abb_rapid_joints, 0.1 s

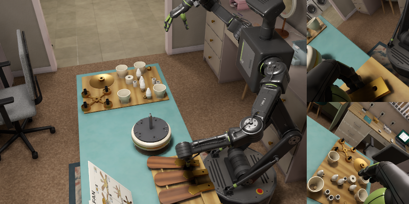R joints 119 65 -77 115 -91 97 -130, 406 -274 433, 0 0 -100, 100 0 0, 96, tips 15 -12 123, 21 106 124, 4 106 125, -13 107 122, -28 104 102. L joints 63 51 -76 55 117 -84 -101, 462 357 34, -7 1 -100, 14 99 0, 23, tips 14 -27 124, 24 -65 125, 5 -66 125, -9 -41 58, -20 -38 54. Torso joints 459. Base. Camera 704 1333 1220, -7 -77 -63, -99 12 -4
T_ROB_R: MoveAbsJ [118.9,64.6,-77.0,114.8,-90.6,96.9,-130.3], vmax, fine, tool0;
T_ROB_R: g_MoveTo 96.0;
T_ROB_R: Set_thumb [14.9,-12.0,123.1];
T_ROB_R: Set_index [21.1,105.6,124.2];
T_ROB_R: Set_middle [3.9,106.3,125.3];
T_ROB_R: Set_ring [-12.6,106.7,121.6];
T_ROB_R: Set_little [-28.2,104.4,102.2];
T_ROB_L: MoveAbsJ [63.0,51.2,-76.3,55.4,117.4,-83.8,-100.5], vmax, fine, tool0;
T_ROB_L: g_MoveTo 23.4;
T_ROB_L: Set_thumb [14.3,-27.0,124.1];
T_ROB_L: Set_index [24.2,-64.9,125.4];
T_ROB_L: Set_middle [5.5,-65.8,124.8];
T_ROB_L: Set_ring [-9.4,-40.7,57.9];
T_ROB_L: Set_little [-20.0,-37.8,53.7];
Set_torso [458.6];
Set_base [0.0,0.0,0.0];

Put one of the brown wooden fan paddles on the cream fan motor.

T_ROB_L: MoveAbsJ [64.0,52.3,-75.9,57.5,117.3,-84.6,-98.8], vmax, fine, tool0;
T_ROB_L: g_MoveTo 8.4;
T_ROB_L: Set_thumb [20.7,-69.3,102.7];
T_ROB_L: Set_index [20.5,-41.6,115.5];
T_ROB_L: Set_middle [5.3,-44.7,114.7];
T_ROB_L: Set_ring [-9.7,-40.5,58.1];
T_ROB_L: Set_little [-19.2,-37.7,54.0];
